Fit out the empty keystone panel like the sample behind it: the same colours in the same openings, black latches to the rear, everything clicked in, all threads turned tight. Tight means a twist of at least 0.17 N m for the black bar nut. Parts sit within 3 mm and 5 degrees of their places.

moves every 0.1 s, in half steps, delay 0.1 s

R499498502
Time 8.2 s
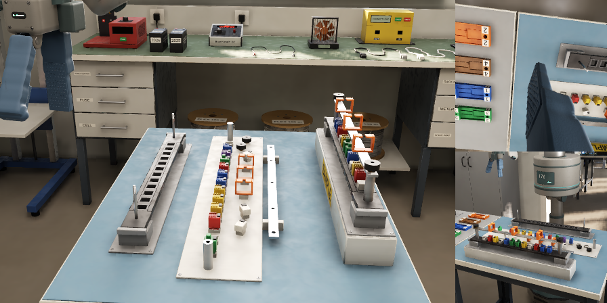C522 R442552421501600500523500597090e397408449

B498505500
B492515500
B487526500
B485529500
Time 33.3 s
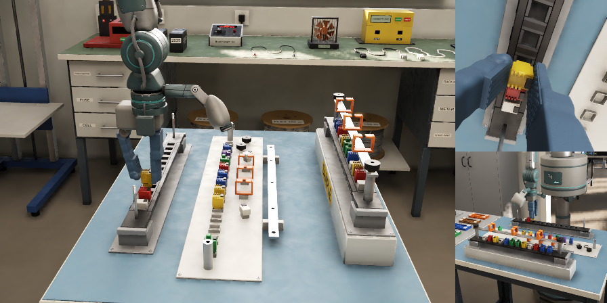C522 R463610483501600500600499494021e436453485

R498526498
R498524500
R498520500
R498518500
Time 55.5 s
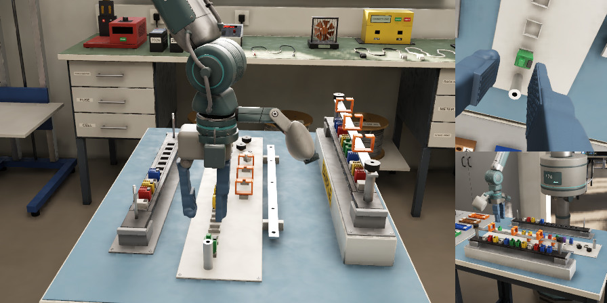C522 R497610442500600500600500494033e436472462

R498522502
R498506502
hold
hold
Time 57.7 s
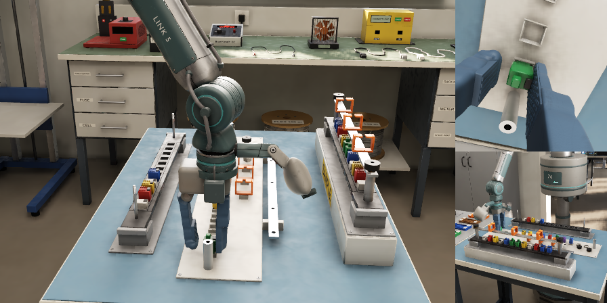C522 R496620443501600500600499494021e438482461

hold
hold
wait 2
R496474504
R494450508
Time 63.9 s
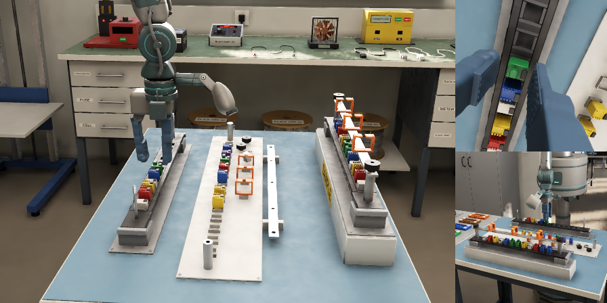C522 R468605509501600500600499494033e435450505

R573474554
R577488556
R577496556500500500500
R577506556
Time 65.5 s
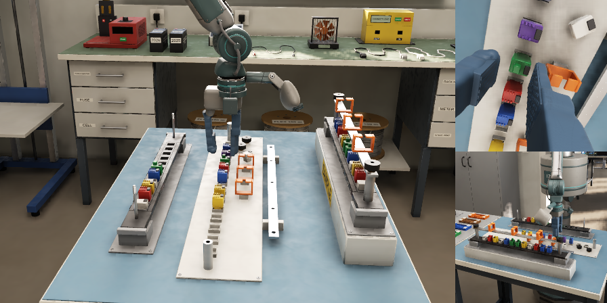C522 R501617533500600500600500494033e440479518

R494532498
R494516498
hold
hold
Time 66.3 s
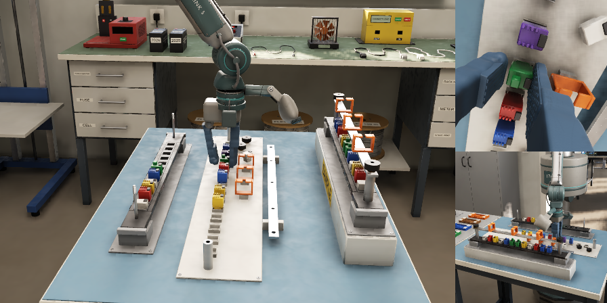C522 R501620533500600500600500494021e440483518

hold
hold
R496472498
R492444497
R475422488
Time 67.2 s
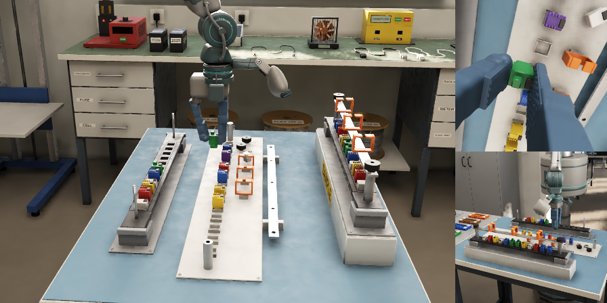C522 R487602526502600500600498493021e436457514

R402494449500498502500
R408510452
R421518457
R444528471
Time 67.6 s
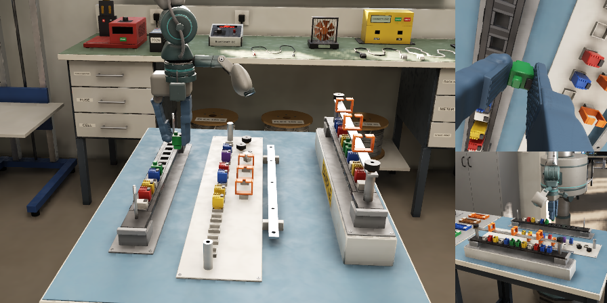C522 R470603516502600500600498494021e434450509

R469530484
R488520493
hold
hold
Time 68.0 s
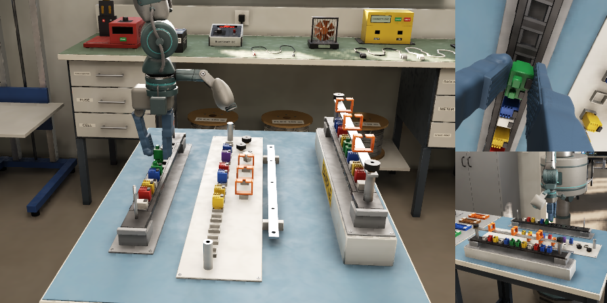C522 R465608514501600500600499494021e435453508

R496498498
R496500498
R496510498
R496520498
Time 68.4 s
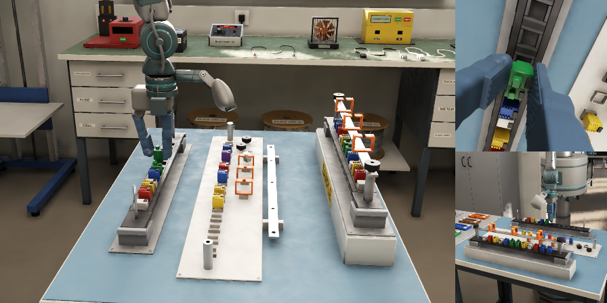C522 R465609513501600500600499494021e436454508

R496524498
R498522498
R498520498
R498520498
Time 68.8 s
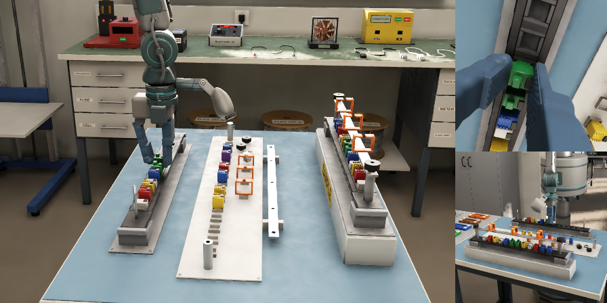C522 R465614513501600500600499494021e437458509

R496518498
R496524498
hold
hold
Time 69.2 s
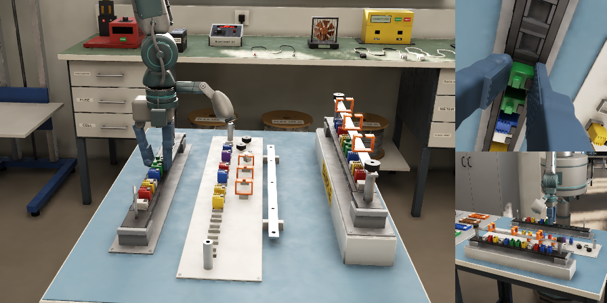C522 R465614513500600500600500494021e438459508

R496514498
R496504498
R496498498
R496494498
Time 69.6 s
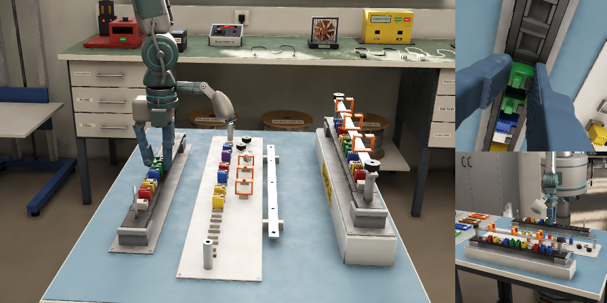C522 R465614513500600500600500494021e437458508

hold
hold
R498494498500500498512
R498496498
hold
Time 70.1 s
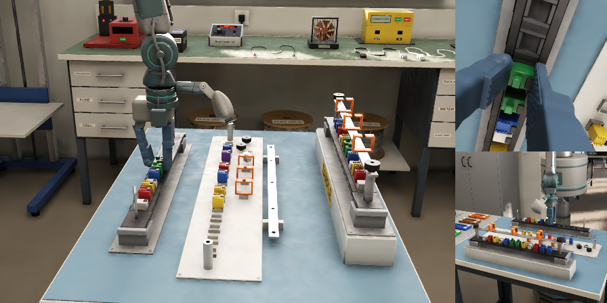C522 R465614513501600500600499494021e437458509

hold
R496498498500500500500
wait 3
R498496500
R500490498
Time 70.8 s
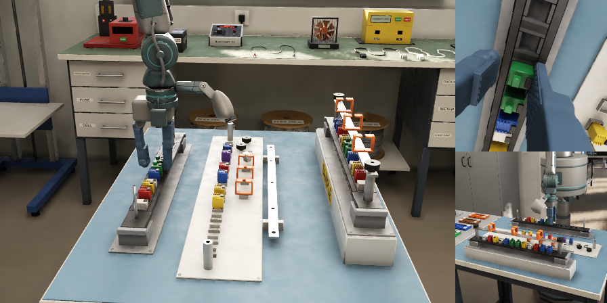C522 R465614513501600500600499494033e437458509

R504472496
R512452491
R535442478
R560444463
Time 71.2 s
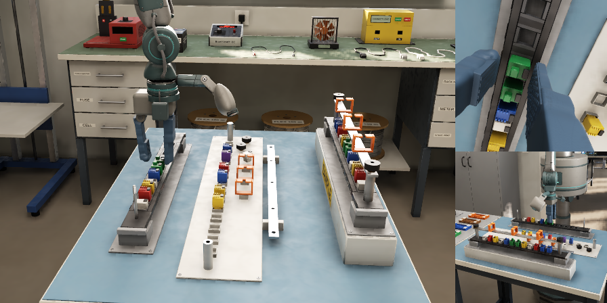C522 R467607512501600500600499494033e435452506

R577462452
R583480445
R585498445
R585508447
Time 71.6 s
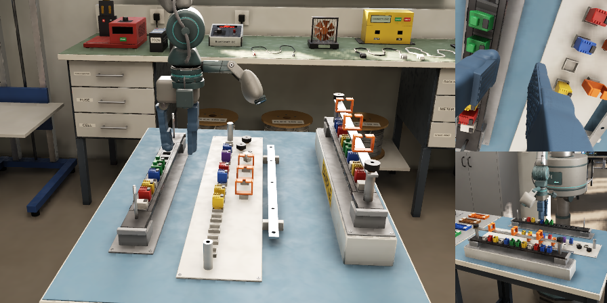C522 R484601502500600500600500494033e437455498

R570528454
R552544463
R529548478
R512538491
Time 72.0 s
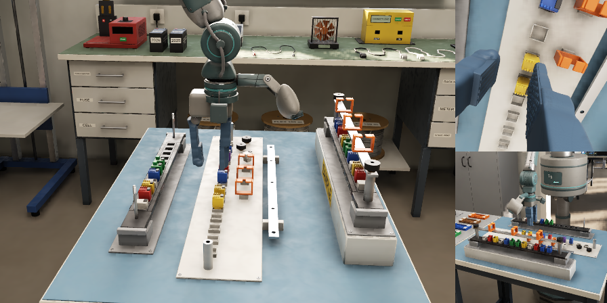C522 R499609493500600500600500494033e441468493

R502520498
R498506500
hold
hold
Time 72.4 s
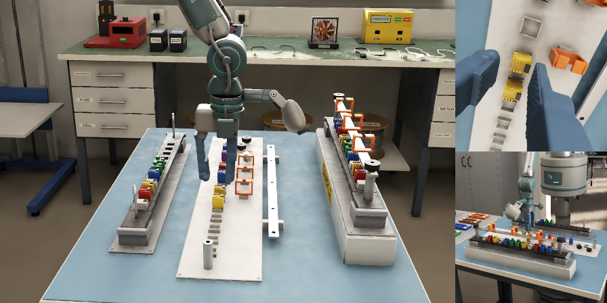C522 R499612493501600500600499494033e442471493

hold
R496514500
R496532498
R494540498
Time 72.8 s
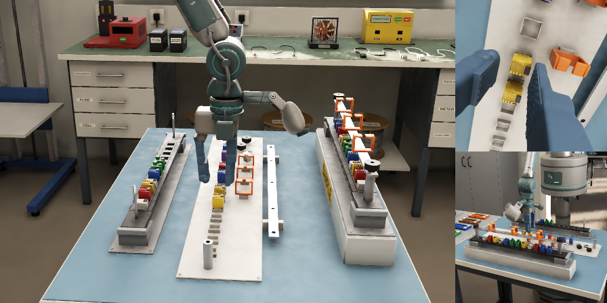C522 R499616493501600500600499494033e442474493

R496532498
R494518500
hold
hold
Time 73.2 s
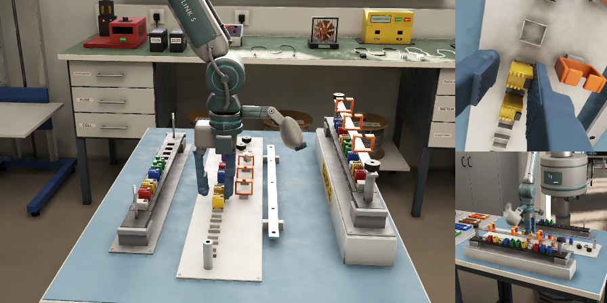C522 R499621493501600500600499494033e443478493

R498496498500500500467
hold
hold
hold
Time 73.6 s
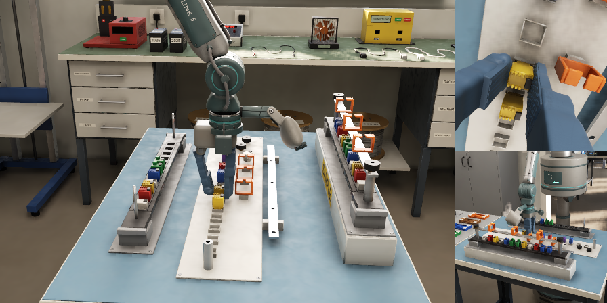C522 R499620493501600500600499494021e443478493

hold
hold
R496472500
R490446505
R473426522
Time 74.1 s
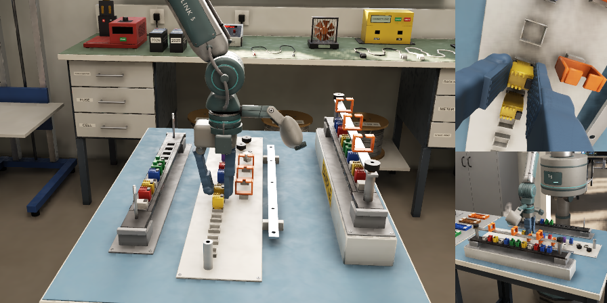C522 R499617493501600500600499494021e442473493

R452424539
R433440554
R422464563
R416484569
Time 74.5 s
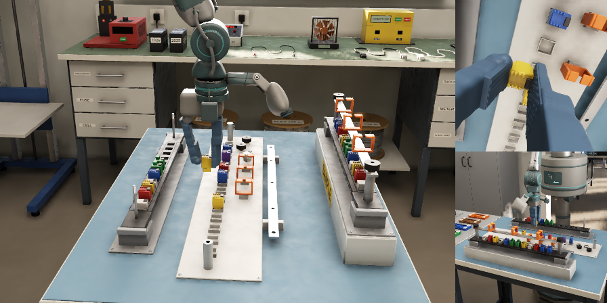C522 R485603504502600499600498494021e438456500

R416494569
R420504565
R429510556
R448518539
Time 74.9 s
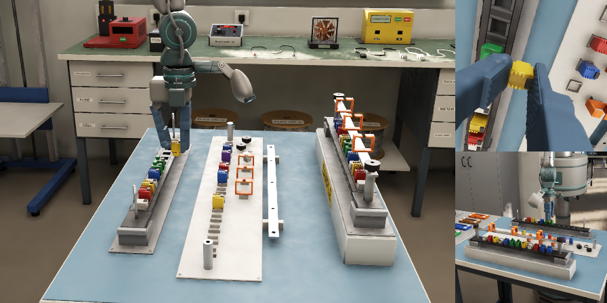C522 R471604517501600499600499494021e434451511

R469522522
R484516509
hold
hold
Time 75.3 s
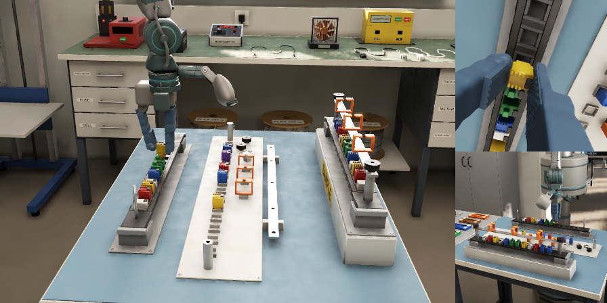C522 R465608521501600500600499494021e435453514

hold
R498510498
R498522498
R498526498
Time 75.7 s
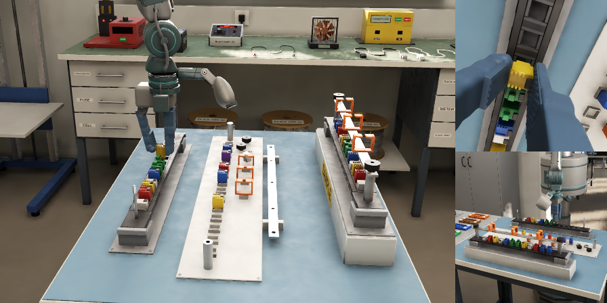C522 R465610521500600500600500494021e435456514

R498522498
R496520498
R498518498
R498518498
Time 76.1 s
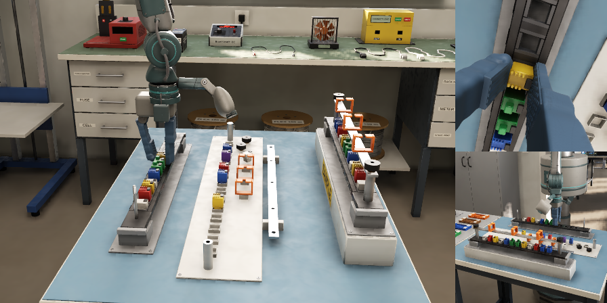C522 R465614521501600500600499494021e437459514

R498524498
hold
hold
R498514498
R498506498
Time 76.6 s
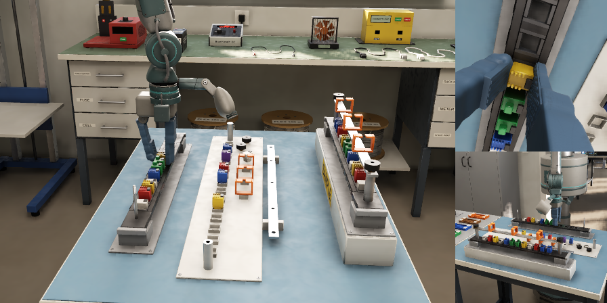C522 R465614521500600500600500494021e437459514

R498498498
R498494498
hold
hold
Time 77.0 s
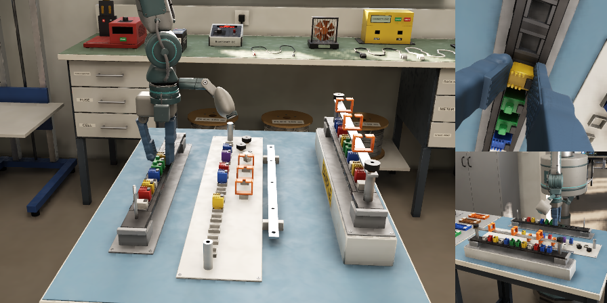C522 R465614521500600500600500494021e437459514

R498494498500500498512
R498496498
hold
hold
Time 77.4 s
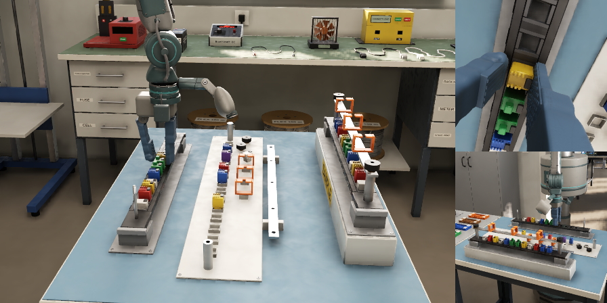C522 R465614521501600500600499494033e437459514

hold
hold
hold
R498472500
R502448502500494500500
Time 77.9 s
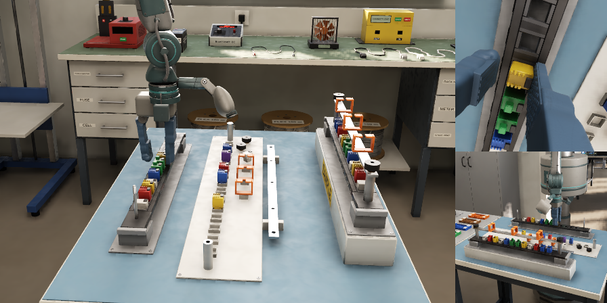C522 R465613521501600500600499494033e436457514

R521440513500468500500
R537450522500440500503
R547466526500420500500
R547480524500410500500
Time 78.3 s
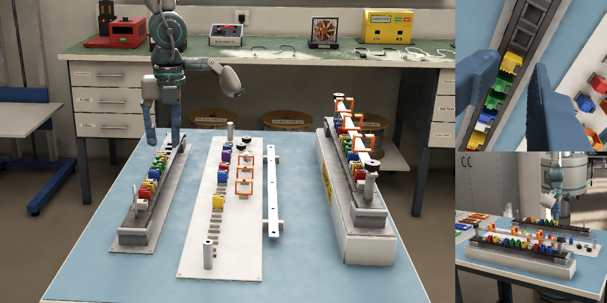C522 R471602525501600500597499524033e433451516

R540488520502404501500
R537490520502402501500
R534492518500400500500
R534494518502400499500
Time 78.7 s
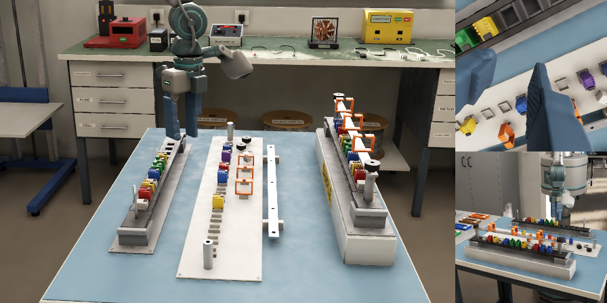C522 R480600529500600500557500582036e434453517

R532496516502400499500
R531496517502400499500
R531496516502398500500
R529496517500398502500
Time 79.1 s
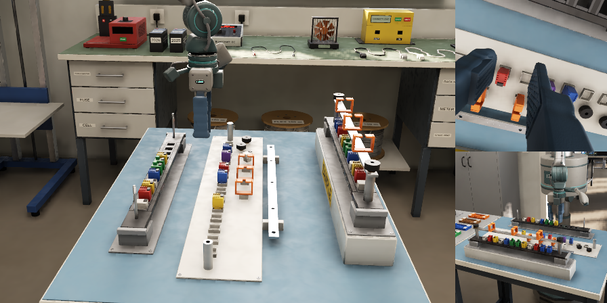C522 R487600533501600500486500599036e435457519

R531498518500398500500
R532498517502398501500
R530502516502400501500
R532502516500400500500
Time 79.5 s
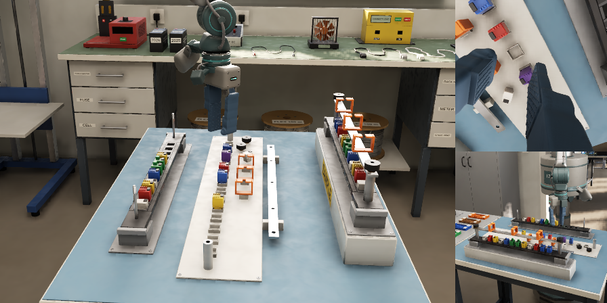C522 R495600538500600500417500555036e436463520

R532506519500400500500
R535508520502400499500
R535514519502402500500
R537520517500406498500
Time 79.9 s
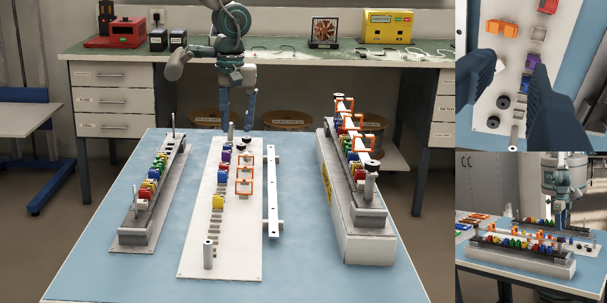C522 R502602542499600500400499493036e438472522

R532532517500416498500
R527542515501430498500
R516544508501454498500
R505538503501478498500
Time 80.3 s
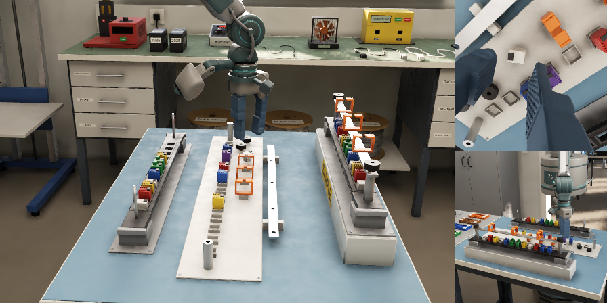C522 R509610545500600500420500440036e439486523

R500520500500492500500
hold
R498496499500500497500
hold
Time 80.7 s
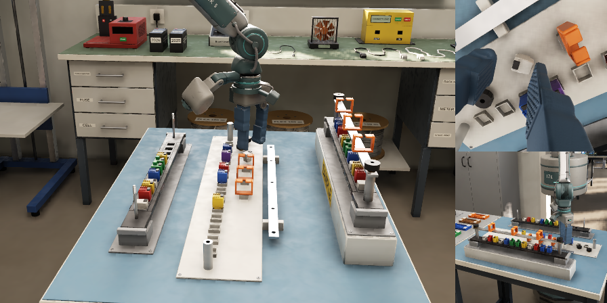C522 R510614546499600500424499435036e439490523

hold
R494498495
R492504494500502500500
R494514495
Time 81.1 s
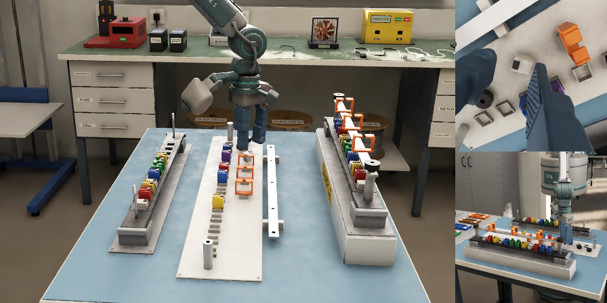C522 R509615545500600500424500435036e439489523

R496524499
R497526500
R497524500
R500516500
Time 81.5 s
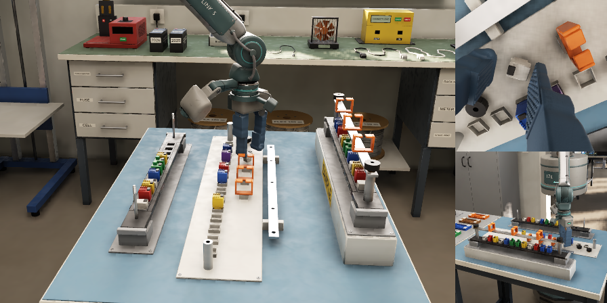C522 R509620545500600499423500436036e439495523

R500508500
hold
hold
R496496499500500500464
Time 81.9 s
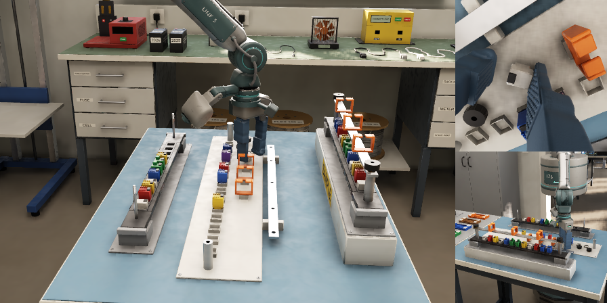C522 R510622546500600499423500436036e439498523

hold
hold
hold
hold
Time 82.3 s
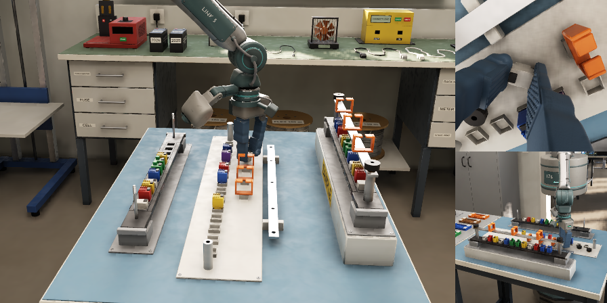C522 R510622546500600499423499436021e439498523

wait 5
R491472495501502498500
R484444494501506498500
R463424488500518500500
R440426479499528502500
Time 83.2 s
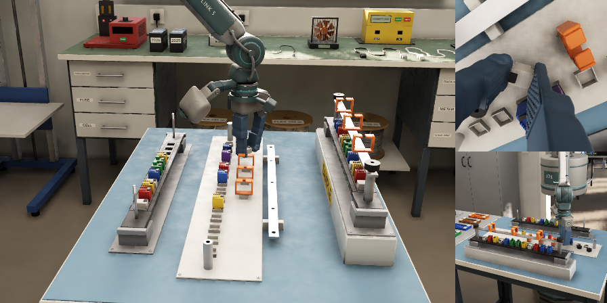C522 R508615545501600500421501438021e439483523

R423440473499538502500
R412460471501544503500
R406478468501548503500
R405486467499548502500
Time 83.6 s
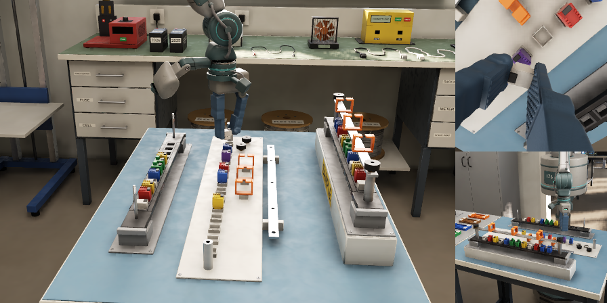C522 R489604539501600500405501468021e436462522

R403494467499548502500
R403498468500544502500
R406504468500534502500
R416510470500524502500
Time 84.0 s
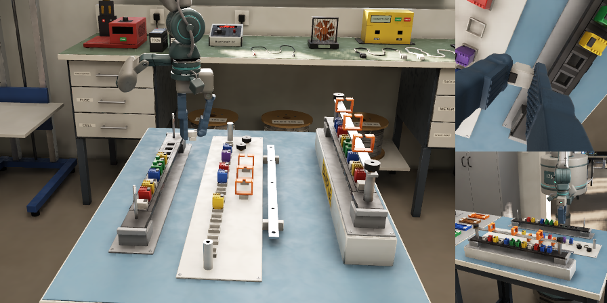C522 R469604532501600500400501499021e433452521

R436518477500514500500
R462522487500506500500
R482514493
R494504496
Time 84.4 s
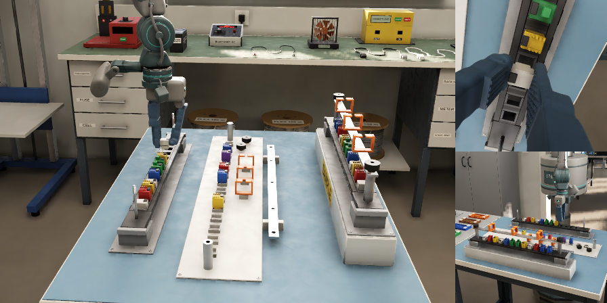C522 R460609529501600500400501506021e433453520

hold
hold
R498512500
R498524502
